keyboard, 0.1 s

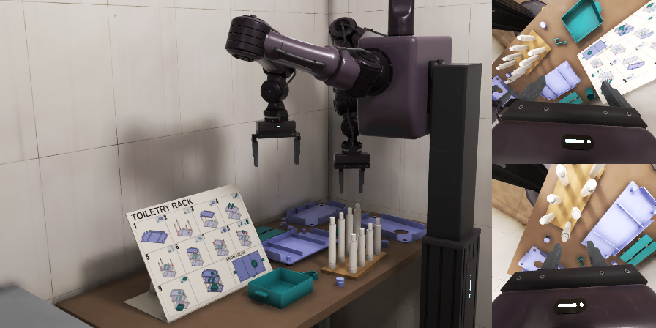R 332 464 1789, 0 100 0, -100 0 5, 50. L 81 332 1633, 1 100 0, -99 1 -12, 110. Base. Camera 685, -1 20 98, 100 3 0

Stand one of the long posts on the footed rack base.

R> d6 f8 s1 e1 L> w1
